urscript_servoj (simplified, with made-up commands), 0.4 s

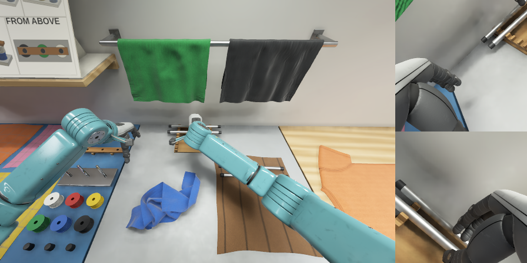R joints 57 -2 -55 69 -13 -64 60, 669 14 807, 36 -1 -93, 93 -1 36, 26, tips 15 27 125, 21 68 126, 4 67 125. L joints 44 41 -33 116 31 -88 41, 539 241 853, 0 0 -100, -100 0 0, 96, tips 15 12 123, 21 -106 124, 4 -106 125. Torso joints 233. Base. Head 0 45. Camera 181 0 1289, 71 0 -71, 0 -100 0
right: servoj([0.9899, -0.0301, -0.9589, 1.2089, -0.2263, -1.1209, 1.0472])
right: rq_move(186)
right: set_thumb([0.015, 0.027, 0.125])
right: set_index([0.021, 0.068, 0.126])
right: set_middle([0.004, 0.067, 0.125])
left: servoj([0.7703, 0.7133, -0.5712, 2.0269, 0.5372, -1.5345, 0.7143])
left: rq_move(0)
left: set_thumb([0.015, 0.012, 0.123])
left: set_index([0.021, -0.106, 0.124])
left: set_middle([0.004, -0.106, 0.125])
set_torso([0.233])
set_base([0.000, 0.000, 0.0000])
set_head([0.0010, 0.7846])

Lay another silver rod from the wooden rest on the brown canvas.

right: servoj([1.0321, -0.0284, -1.0457, 1.1175, -0.2015, -1.0631, 1.1400])
right: rq_move(185)
right: set_index([0.021, 0.067, 0.125])
left: servoj([0.7710, 0.7139, -0.5699, 2.0285, 0.5388, -1.5358, 0.7146])
set_head([0.0026, 0.7840])
